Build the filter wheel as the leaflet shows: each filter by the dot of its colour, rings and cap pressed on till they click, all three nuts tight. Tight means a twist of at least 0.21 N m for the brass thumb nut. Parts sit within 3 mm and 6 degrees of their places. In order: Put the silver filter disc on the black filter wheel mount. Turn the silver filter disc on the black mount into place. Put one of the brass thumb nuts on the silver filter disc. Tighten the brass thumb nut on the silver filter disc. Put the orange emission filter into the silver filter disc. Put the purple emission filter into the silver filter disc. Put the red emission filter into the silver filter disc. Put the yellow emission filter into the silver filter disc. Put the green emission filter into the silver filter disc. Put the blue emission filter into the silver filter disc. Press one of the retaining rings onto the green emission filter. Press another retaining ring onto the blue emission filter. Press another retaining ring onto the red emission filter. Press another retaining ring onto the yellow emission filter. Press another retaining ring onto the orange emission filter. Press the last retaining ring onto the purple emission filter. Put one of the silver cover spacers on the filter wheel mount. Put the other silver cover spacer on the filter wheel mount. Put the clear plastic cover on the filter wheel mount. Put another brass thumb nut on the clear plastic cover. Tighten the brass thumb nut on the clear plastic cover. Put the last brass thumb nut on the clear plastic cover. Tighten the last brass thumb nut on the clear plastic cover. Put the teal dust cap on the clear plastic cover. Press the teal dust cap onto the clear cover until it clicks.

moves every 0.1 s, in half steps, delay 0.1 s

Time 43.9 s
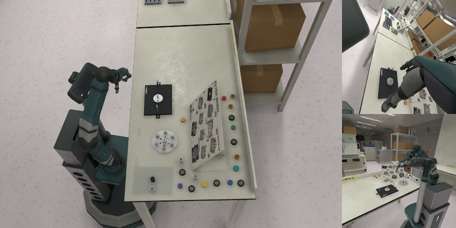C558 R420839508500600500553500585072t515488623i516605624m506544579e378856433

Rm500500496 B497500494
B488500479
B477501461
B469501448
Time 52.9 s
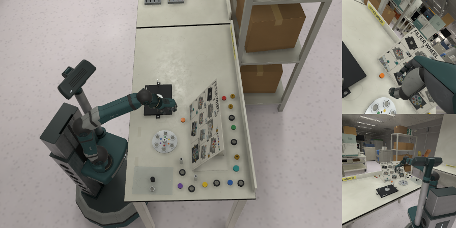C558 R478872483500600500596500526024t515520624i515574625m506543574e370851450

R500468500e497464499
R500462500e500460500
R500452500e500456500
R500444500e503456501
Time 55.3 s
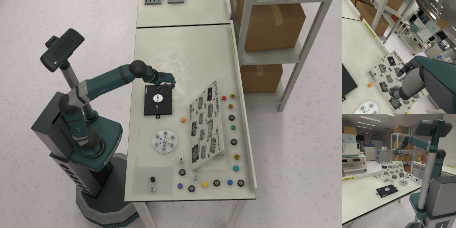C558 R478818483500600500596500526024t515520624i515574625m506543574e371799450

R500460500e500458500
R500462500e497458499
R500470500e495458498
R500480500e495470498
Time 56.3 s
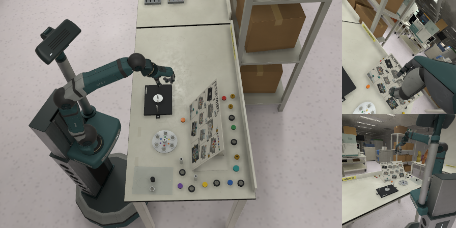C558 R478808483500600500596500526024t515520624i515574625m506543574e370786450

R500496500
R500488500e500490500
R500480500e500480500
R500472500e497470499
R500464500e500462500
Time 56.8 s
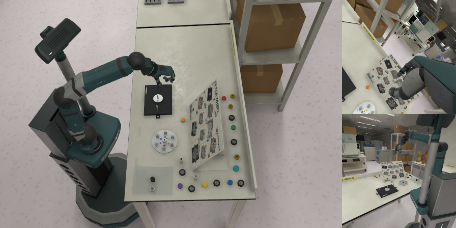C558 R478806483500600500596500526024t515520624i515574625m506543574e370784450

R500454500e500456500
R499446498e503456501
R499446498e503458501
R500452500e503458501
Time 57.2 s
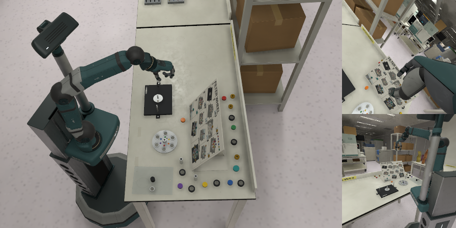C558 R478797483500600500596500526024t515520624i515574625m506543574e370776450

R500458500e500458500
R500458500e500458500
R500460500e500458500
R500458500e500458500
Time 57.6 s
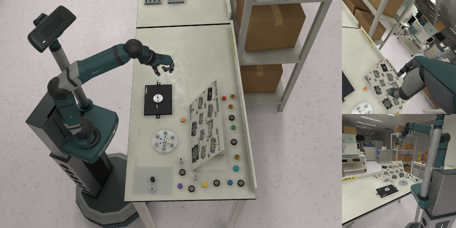C558 R478786483500600500596500526024t515520624i515574625m506543574e371764450

R500458500e500458500
R500456500e500458500
R500458500e500458500
R500456500e500458500
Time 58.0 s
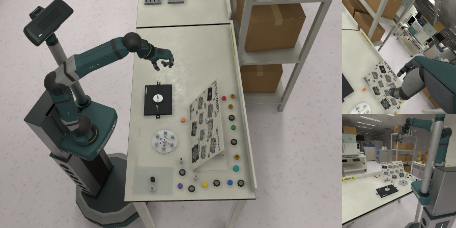C558 R478778483500600500596500526024t515520624i515574625m506543574e371758450

R500458500e500458500
R500460500e497458499
R500460500e497458499
R500456500e500458500
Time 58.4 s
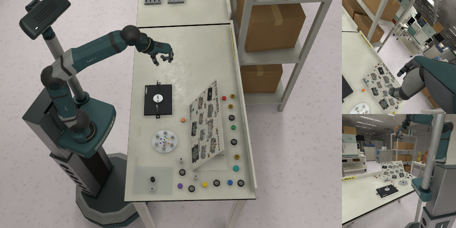C558 R478770483500600500596500526024t515520624i515574625m506543574e371749450

R500456500e500458500
R500456500e500458500
R500458500e500458500
R499458498e500458500
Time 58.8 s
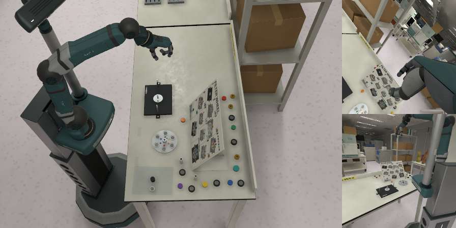C558 R478760483500600500596500526024t515520624i515574625m506543574e371740450

R499460498e497458499
R500458500e500458500
R500458500e500458500
R500460500e500458500
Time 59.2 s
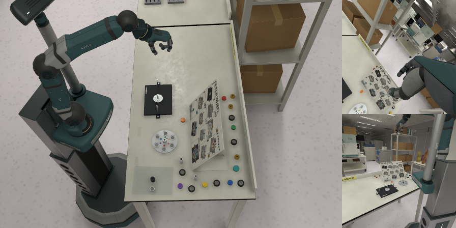C558 R478752483500600500596500526024t515520624i515574625m506543574e371731450

R500466500e497458499
R498472501e495460498
R498482501e497474499
hold
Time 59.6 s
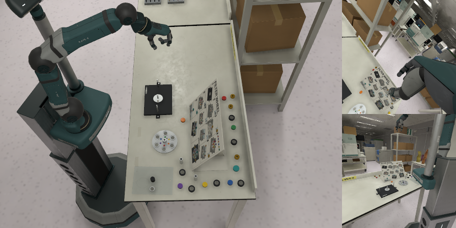C558 R478744483500600500596500526024t515520624i515574625m506543574e370722450

hold
hold
hold
hold
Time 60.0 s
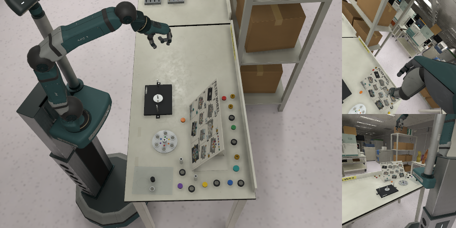C558 R478744483500600500596500527024t515520624i515574625m506543574e370721450

R498544492500502500500
R496590484500504500500t500501500i500499500
R494612481500504500500t500500501
R493610479500504500500
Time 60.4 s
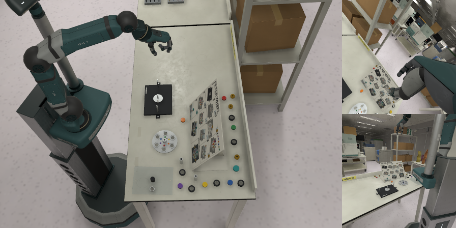C558 R477756481500600500597500525024t515520624i515574625m506543574e367721449

R494610481500504500500
R496610480500504500500t500502500
R496612480500504500500t500500499
R496612480500504500500
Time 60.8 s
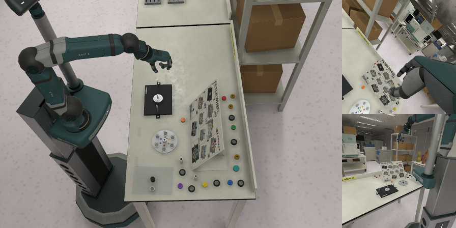C558 R476782477500600500598500522023t515521625i515574625m506543574e362722448

R494610481500504500500t500499500
R494610481500504500500t500501500
R495612478500504500500t500505500i500496500m500500499
R495612478500504500500t500501500i500499500m500501500
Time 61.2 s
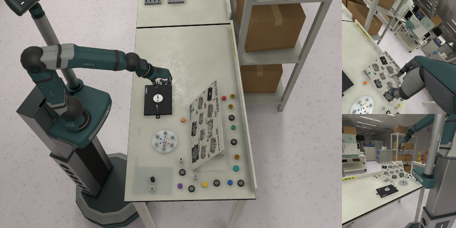C558 R474806473499600500598501518022t515521624i515573625m506543574e366721449

R496610480499504498500m500501500
R496610480501506497500m500500501
R494610481500506500500
R494610481500504500500
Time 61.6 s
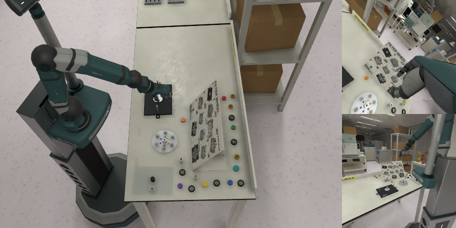C558 R473827470500600500599500515022t515521624i515573625m506544574e373721450

R496612480500504500500
R495612478500506500500t500501500
R493610479t500501500
R494610481499504498500
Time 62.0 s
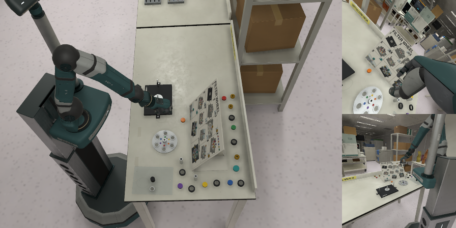C558 R472850466499600500599501512022t515521624i515573625m506544575e391724452

R494612481499506498500
R496612480500506500500
R496610480500506500500i500499500
R493610479
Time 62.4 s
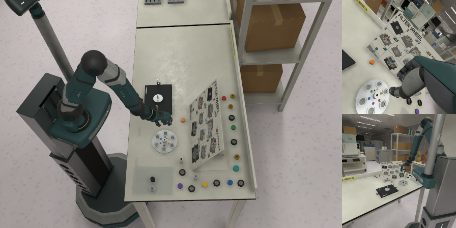C558 R471874462499600500600501508021t515522624i515573625m506544575e415735454

R493612479499504498500
R494604481499504498500
R496566488500504500500
R499524494
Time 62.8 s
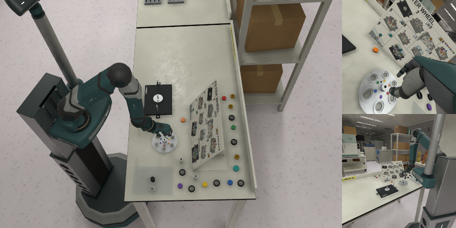C558 R469896458499600500600501505021t515522624i515572625m506543575e435753453

hold
hold
hold
hold
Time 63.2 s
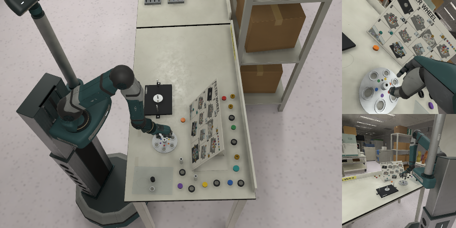C558 R470897458499600500600501505021t515522624i515572625m506543575e438756453

hold
R496528505500498500500
R494554510
R496554509
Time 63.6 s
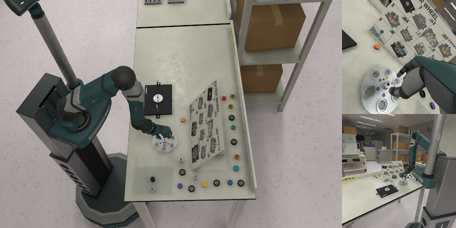C558 R469903459499600500600501506021t515522624i515572625m506543575e441762454

R499538503
R497526499
R498518501
hold
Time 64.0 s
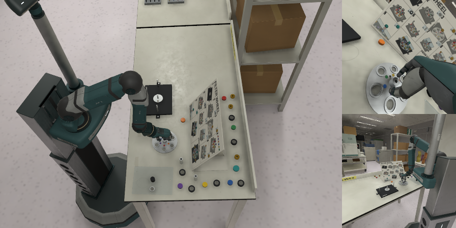C558 R469909459499600500600501506021t515522624i515572625m506543575e445767454

R500504500
R499500498499500498500
Rt500504500i500496500
hold
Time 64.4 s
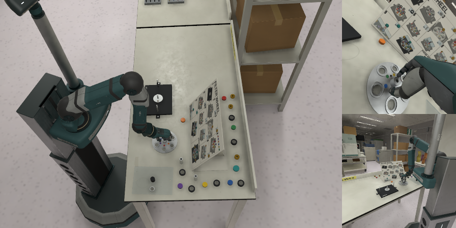C558 R469909459500600500600500506020t515522624i515571625m506543575e445769454

R501500502500500500500t500504500i500496500
Rt500504500i500496500
Rt500504500i500496500
Ri500496500
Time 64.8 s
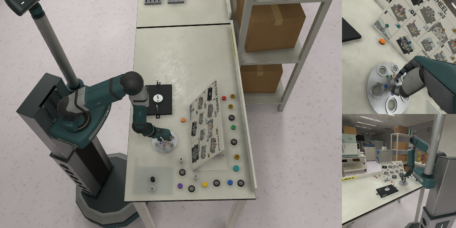C558 R469910459500600500600500506013t515527624i515566625m506543575e445769454

Rt500504500i500495500
Rt500499500
Rt500503499i500497499m500500499
Rt500509497i501492497m500500497
Rt501516495i502486495
Rt501517495i502485495m500500497
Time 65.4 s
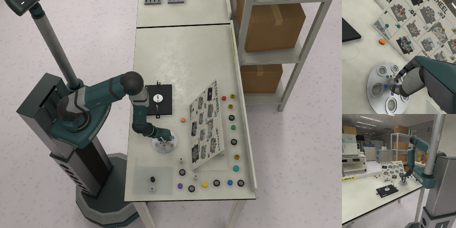C558 R469910459500600500600500506009t515529624i515563625m506544573e445769454

Rm500500497
Ri503485495m500500497
Rm500500497
Rm500500497
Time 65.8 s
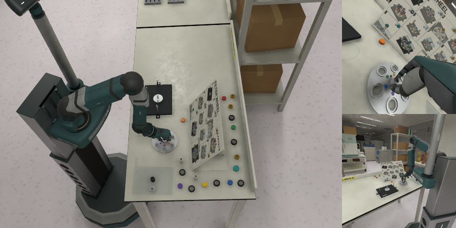C558 R469910459500600500600500506008t516530624i515563625m507544570e445769454

hold
R498484501m500500497
R499460503
R495442521500494500500m500500497
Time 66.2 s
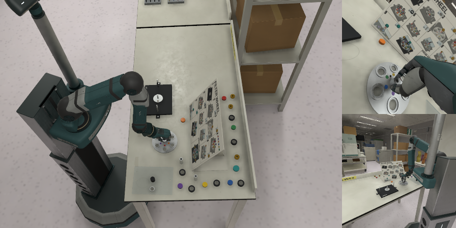C558 R469909459500600500600500506008t515531624i516563625m507544567e445768454

R491434550500484500500
R487434573500478500500
R485438586500476500500t503515496m500501498
R484440588501476502500
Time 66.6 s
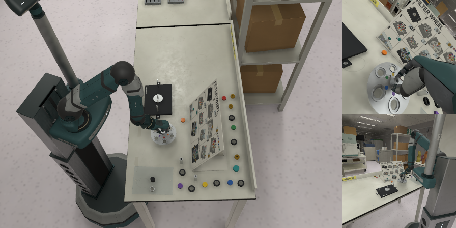C558 R467894470500600500598500517008t514531624i516563625m507544564e434752462

R483442591501474502500
R483444594500474500500
R484446595500474500500
R483448598501476502500
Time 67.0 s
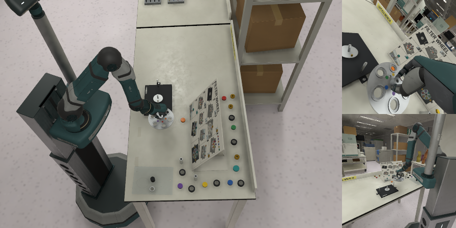C558 R465884486500600499594500533008t514531624i516563625m507545563e424744468

R483452598503476501500
R481456599502476499500t504515495i501485495
R482458601502476499500
R481468604501476502500
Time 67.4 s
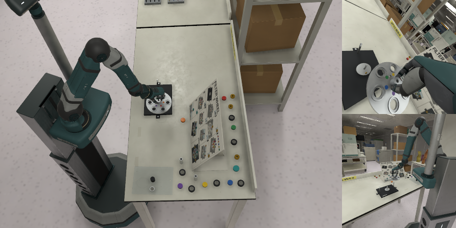C558 R462874506500600499587500549008t515531624i516563625m507545562e413738474

R479484605501478502500
R482518592501482502500
R486558567502486499500
R491588539502492499500
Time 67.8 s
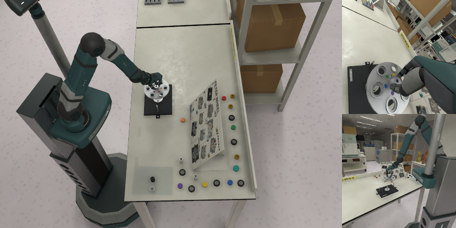C558 R458873527500600499577501563008t517531624i515563625m507545562e412742485

R495600516
R497582506
R497542499
hold
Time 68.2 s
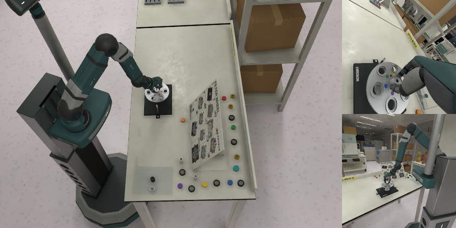C558 R458891531500600500576501565008t517531624i515563625m507545562e420754493

Rt501515495
hold
hold
hold
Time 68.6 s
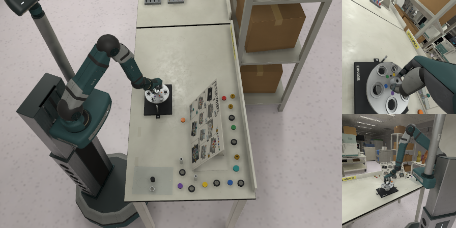C558 R458891531500600500576500565008t516531624i515563625m507545562e420754493

hold
hold
hold
R500504500
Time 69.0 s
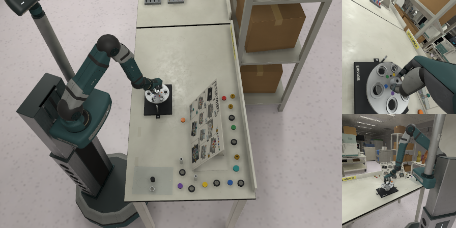C558 R458891531500600500576500565008t516531624i515563625m507545562e420754493

R500510500
R500512500
R500510500
R499506503
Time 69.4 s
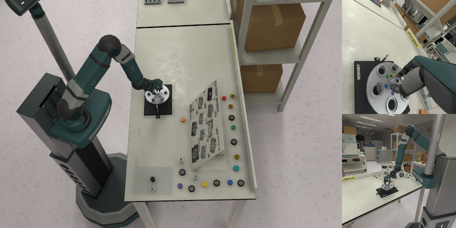C558 R458894531500600500576500565008t516531624i515563625m507545562e421756494

R498504501t500515495
R497502499
R500500496
R503500496
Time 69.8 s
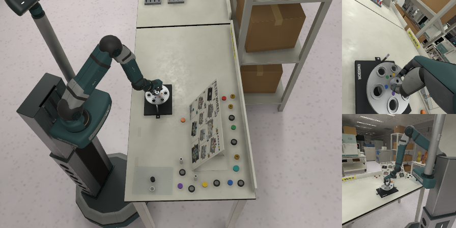C558 R457895531500600500576500565008t515531624i515563625m507545562e421757495

R504500498
R503500501
R502502504
R499506503
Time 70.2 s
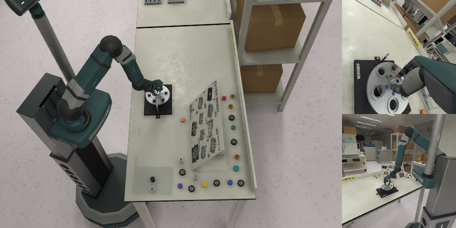C558 R458895531500600500576500565008t514531624i515563625m507545562e422757495

R497510499
R499518498
R499524498
R499526498
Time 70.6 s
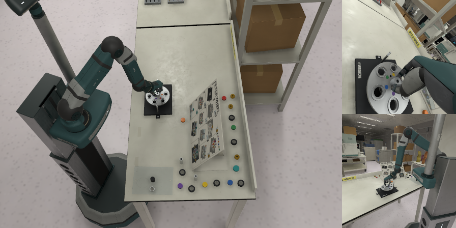C558 R458899531500600500576500565008t514531624i515563625m507545562e423759496

R500522500
R499512498t503515496
hold
hold
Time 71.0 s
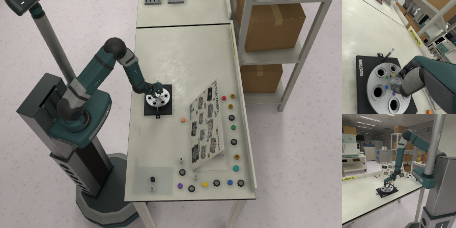C558 R458902531500600500576500565008t515531624i515563625m507545562e425763498

hold
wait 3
R502502499t501507498i501492498
Rt500499500i500499500
Rt500498500i500502500
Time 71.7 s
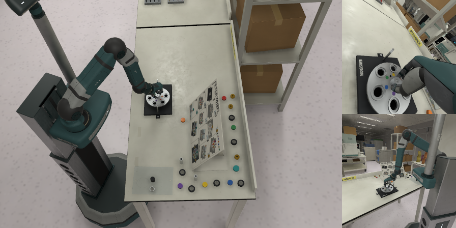C558 R458902531500600500576500565008t515531624i515563625m507545562e425763498

Rt500496500i500504500
Rt500495500i500506500m500500502
Rt500494500i500506500m500499507
Rt500496500i500503500m500498508
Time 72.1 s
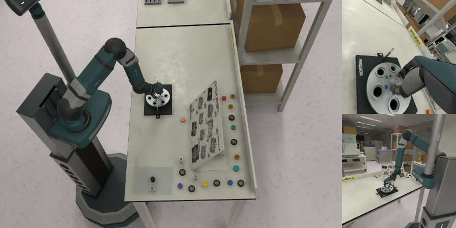C558 R458903531500600500576500565014t515527624i515567625m507545563e425763498

Rm500499508
Rm500500505
hold
Rm500500502
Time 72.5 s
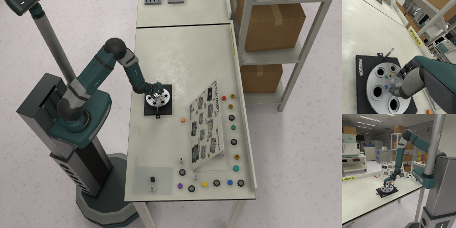C558 R458903531500600500576500565019t515523624i515570625m507543572e425763498

hold
hold
R493472504496498505500
R484450509490496510500
R476458515484494518500
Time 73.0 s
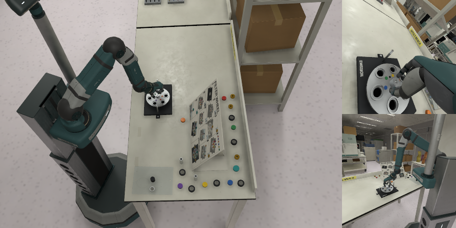C558 R456898532496600497575505566019t515523624i515570625m507543574e422758496

R471482518480492522500
R473494521478492523500
R473500521477492521500
R472516520479492520500
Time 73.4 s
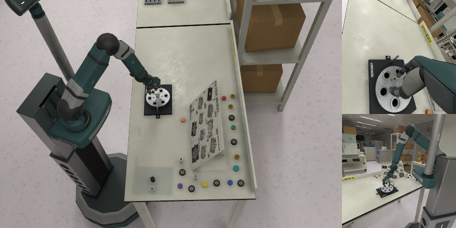C558 R451895535483597484570523568019t515523624i515570625m507543574e418756497

R475532516482492517500
R484532513490496510500
R494522506
R497512499
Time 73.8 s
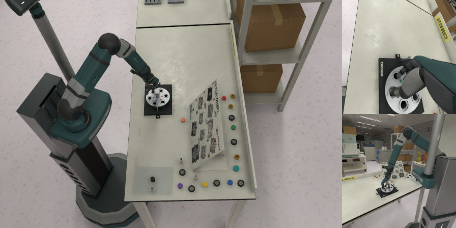C558 R447900537474593473564537567019t515523624i515570625m507543574e418760502

R497508495500500500500
R487504480
R475502461500502500500
R474498453500504500500
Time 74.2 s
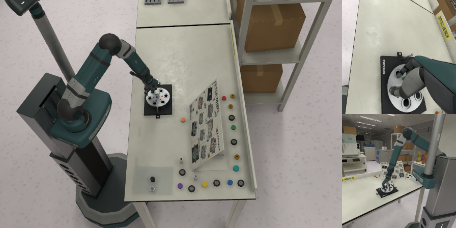C558 R444902533474593473564537567019t515523624i515571625m507543574e419760501

R485498451500506500500
R498498455500508500500
R507498458500508500500
R515498460500510500500
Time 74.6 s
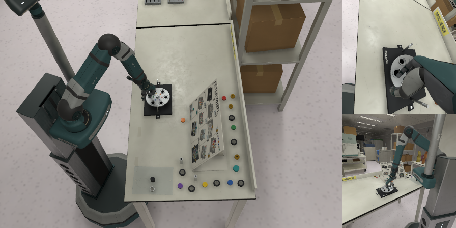C558 R442902525473593474567537564019t515523624i515571625m507543574e419758499

R522496461498510501500
R530496468498512501500
R535498472500512500500
R539498479500510500500
